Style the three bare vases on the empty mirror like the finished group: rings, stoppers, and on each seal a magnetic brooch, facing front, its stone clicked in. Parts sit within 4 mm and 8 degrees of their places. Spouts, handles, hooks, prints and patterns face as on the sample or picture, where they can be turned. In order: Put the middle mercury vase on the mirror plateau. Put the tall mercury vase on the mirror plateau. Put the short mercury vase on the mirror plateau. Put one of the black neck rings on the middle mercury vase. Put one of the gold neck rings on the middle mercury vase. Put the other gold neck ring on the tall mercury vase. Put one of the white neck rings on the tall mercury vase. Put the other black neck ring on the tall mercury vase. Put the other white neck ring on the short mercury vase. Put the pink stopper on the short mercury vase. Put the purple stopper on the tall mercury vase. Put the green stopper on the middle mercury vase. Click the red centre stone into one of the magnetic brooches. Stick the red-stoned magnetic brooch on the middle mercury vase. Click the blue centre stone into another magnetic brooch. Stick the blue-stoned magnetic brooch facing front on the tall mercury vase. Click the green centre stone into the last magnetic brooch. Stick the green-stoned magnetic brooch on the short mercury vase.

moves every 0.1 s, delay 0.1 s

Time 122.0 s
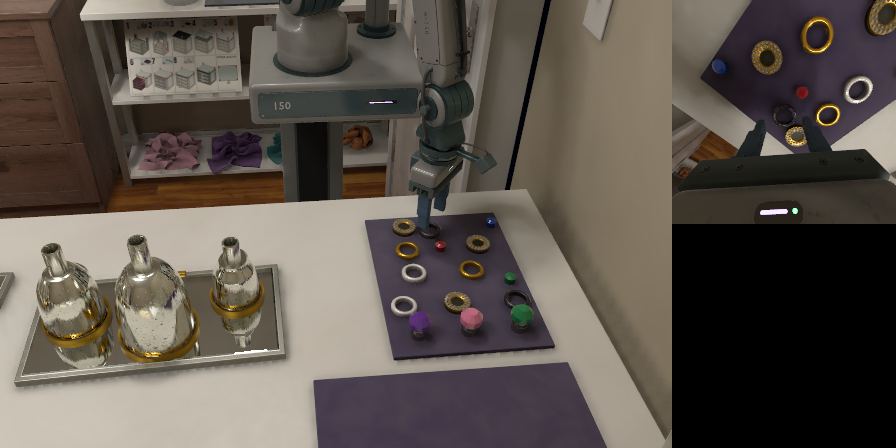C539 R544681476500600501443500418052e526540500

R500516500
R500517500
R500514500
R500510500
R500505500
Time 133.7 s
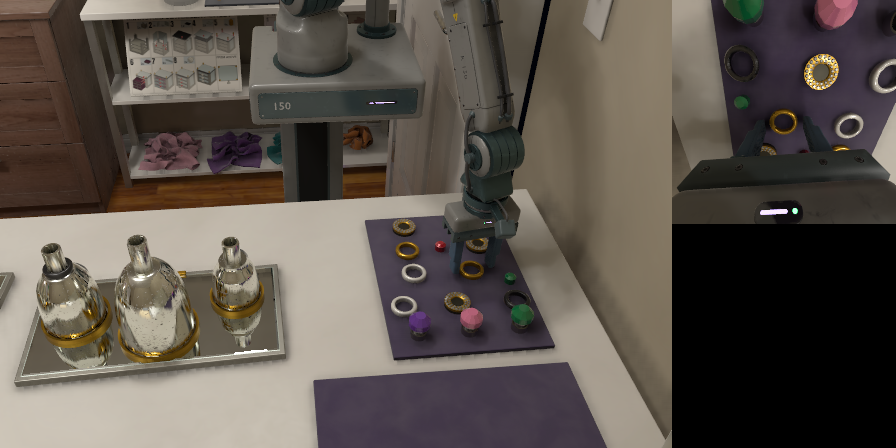C539 R558688449499600501403500476053e535556492

hold
R500502501
hold
R500500500500500500460
R500500500500500500460
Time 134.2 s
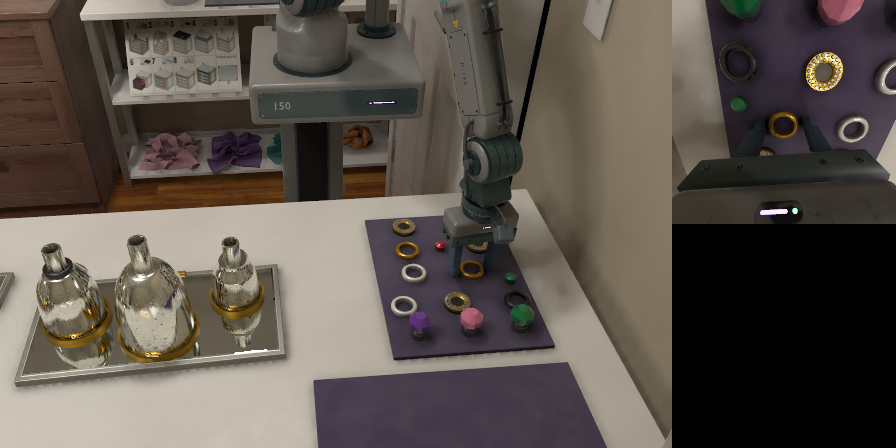C539 R558690449500600501403500476048e535557492

R500500500500500500460
R500500500500500500490
R500500500500500500490
R499500500500500500490
hold
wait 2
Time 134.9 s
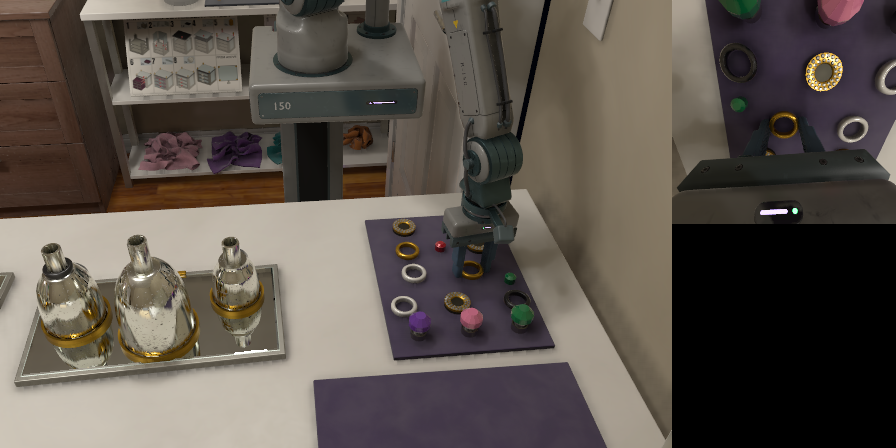C539 R558690449499600501403500476040e535557492

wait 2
R497492502
R490484503
R474477506500501499500
R459476509
R450477509500501500500
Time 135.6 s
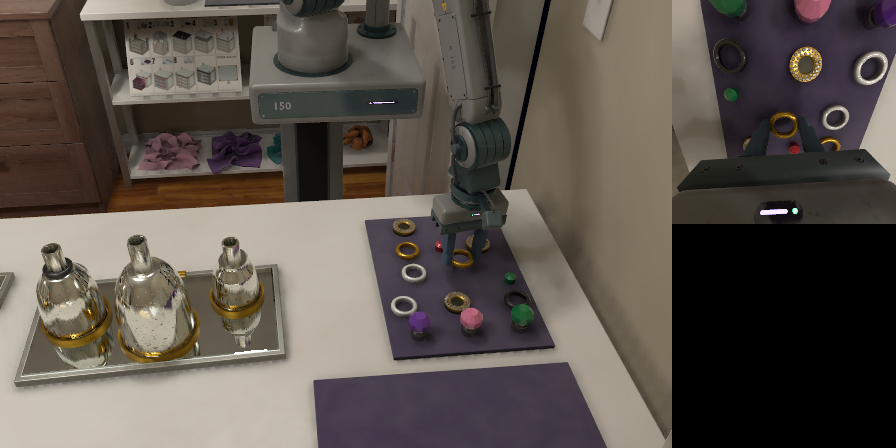C539 R548681451500600500403501477040e528548494

R447478508500501501500
R446479505
R446479502500502500500
R446480500
R445481498
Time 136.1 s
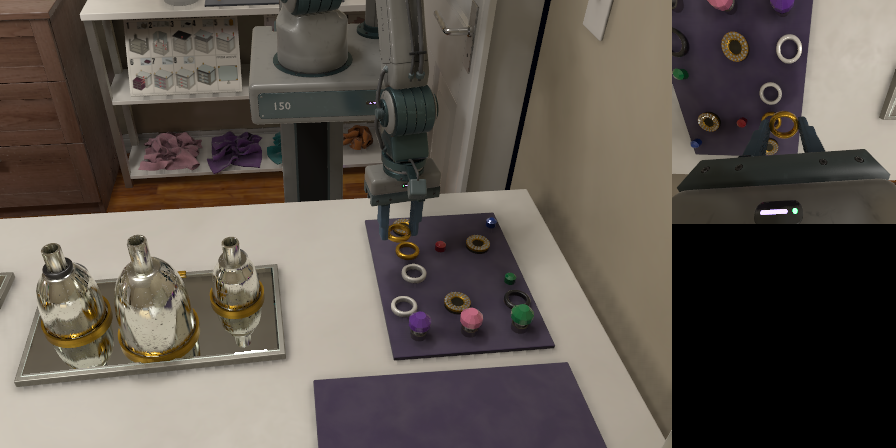C539 R521670454501600500402500479040e510535498

R445482496501501501500
R445482495
R445483493500502500500
R445483491
R445484489500501500500
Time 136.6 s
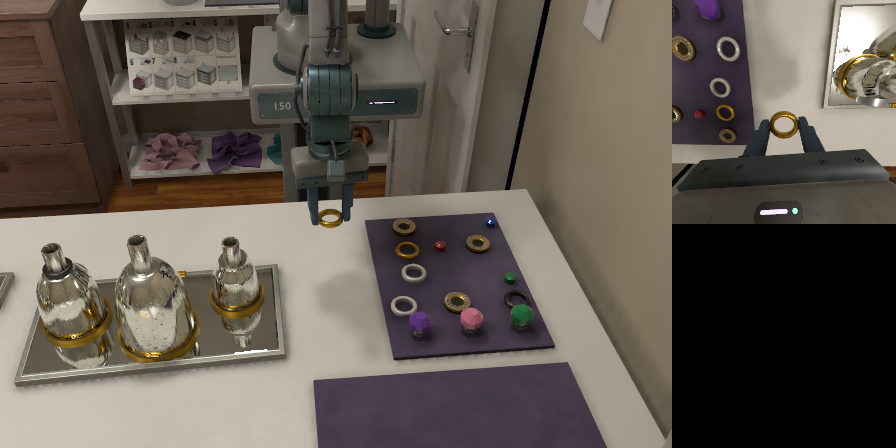C539 R492661451501600500402501481040e492529501

R446485488500501501500
R446486486500501501500
R446486484500501500500
R445487483500502500500
R446488482
